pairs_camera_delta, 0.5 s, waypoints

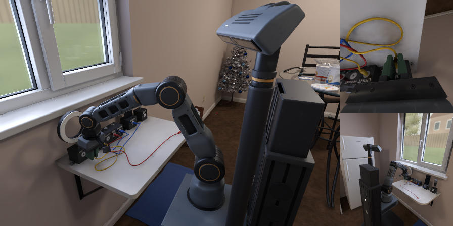R -337 181 888, -17 87 47, -47 35 -81, 11. Base. Camera 578, 1 -91 -40

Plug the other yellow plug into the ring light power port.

position x=-17 y=+0 z=+10 rotation rx=+0.2 ry=+0.0 rz=-0.5 grip=-10 | base forward=+0 left=+0 turn_left=+0.0
